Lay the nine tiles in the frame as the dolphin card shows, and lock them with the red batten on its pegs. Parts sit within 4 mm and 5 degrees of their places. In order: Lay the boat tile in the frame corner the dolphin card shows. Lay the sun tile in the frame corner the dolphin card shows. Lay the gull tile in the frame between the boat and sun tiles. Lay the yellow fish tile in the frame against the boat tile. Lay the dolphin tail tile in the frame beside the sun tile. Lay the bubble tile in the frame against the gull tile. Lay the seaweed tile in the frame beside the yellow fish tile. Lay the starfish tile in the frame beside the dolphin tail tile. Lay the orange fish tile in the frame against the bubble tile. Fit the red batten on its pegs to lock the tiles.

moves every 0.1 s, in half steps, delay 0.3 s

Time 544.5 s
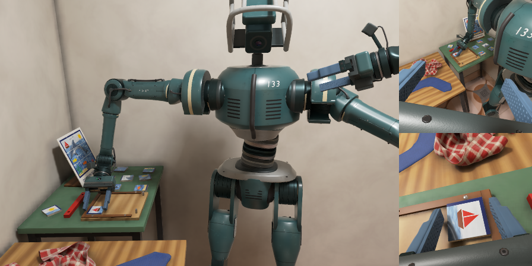C516 R399642510500558419400501501066e419537559 L571524448418533547556531577110e650569449

R433478512500532500500
R422486513499536502500
R419494514499536502500
R418500516500536500500
R419502514500536500500
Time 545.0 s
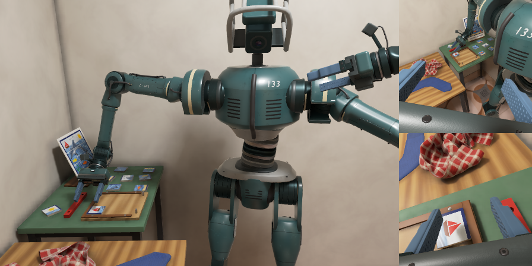C516 R387635512484558420402501520069e420532560 L571524448418533547556531577110e650569449

R419506514500538500500
R421508515499538502500
R428512514499534502500
R440514512500528500500
R457516509500520500500
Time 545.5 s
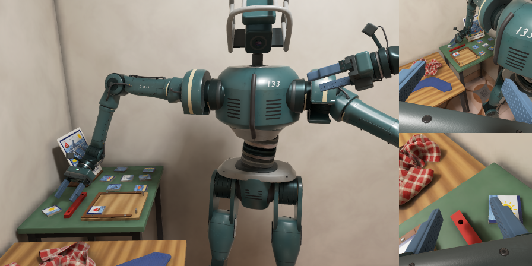C516 R365636516458558430415501552069e419536559 L571524448418533547556531577110e650569449

R473514506502512501500
R488510501
hold
hold
hold
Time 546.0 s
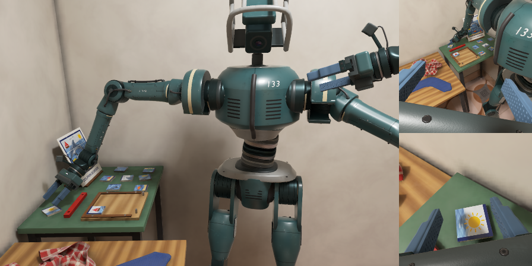C516 R353639519445558440426500568069e419542558 L571524448418533547556531577110e650569449

R502516501
R501532503
R501536503
R500526500
R500516500
R500508500
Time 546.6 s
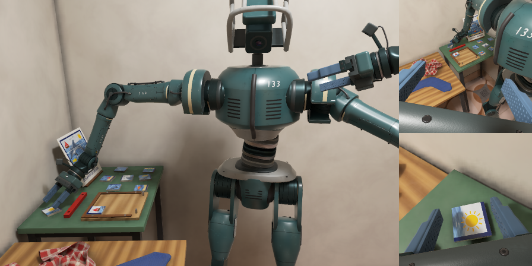C516 R353644519445558440426500567069e419547557 L571524448418533547556531577110e650569449

hold
hold
R500500500500500500477
hold
hold
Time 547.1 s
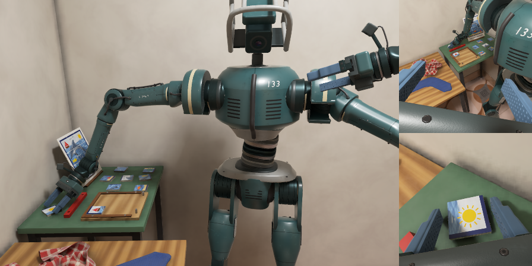C516 R353647519445558440426500567069e419549556 L571524448418533547556531577110e650569449

hold
hold
hold
R504488502
R509474504500496500500
R527460512500488500500
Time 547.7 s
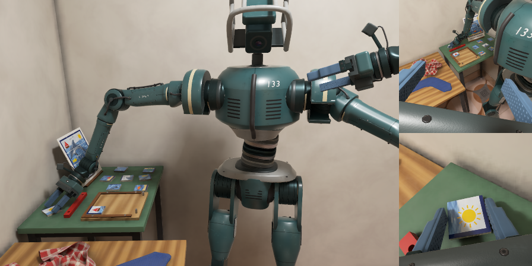C516 R353647519445558440426500567055e419549556 L571524448418533547556531577110e650569449

R548458519500480500500
R565462527498472499500
R573470528498466499500
R578480531500466500500
R578488531500466500500
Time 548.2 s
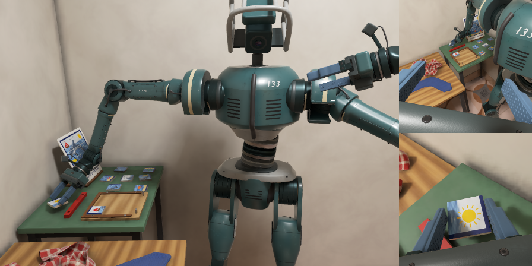C516 R362638523453558433418500557055e419538559 L571524448418533547556531577110e650569449

R578492531500464500500e502492505
R578496532500464500500e501500507
R578502531498466499500
R578510531500466500500
R569516527500470500500
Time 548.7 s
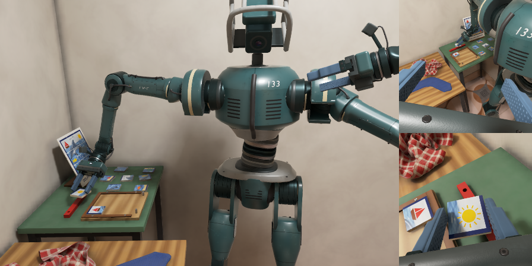C516 R383634532477558422404500528055e420533560 L571524448418533547556531577110e650569449

R557518523500474500500
R539522515500482500500
R520522509500490500500
R509514504
hold
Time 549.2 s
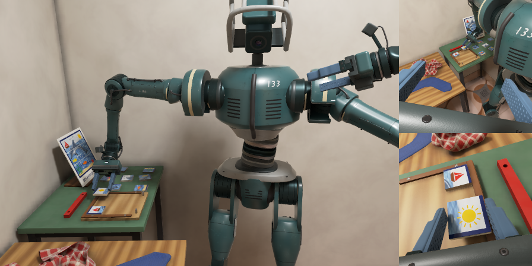C516 R400638538497557418400500503055e419538560 L571524448418533547556531577110e650569449

hold
hold
R498506499
R498512499501500498500
R500516500
R499514502
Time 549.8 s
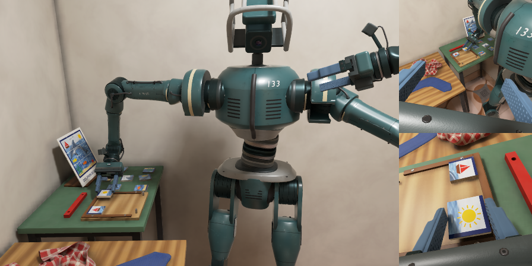C516 R401640539499557418400500502055e419540560 L571524448418533547556531577110e650569449

R497510503
R495506506
R495502506
R497500503500500500511
hold
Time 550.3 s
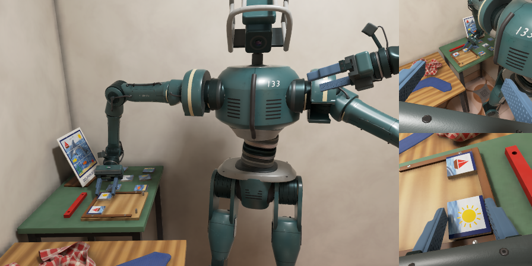C516 R401644539499558418400501502055e419543559 L571524448418533547556531577110e650569449

hold
hold
hold
hold
R500490500
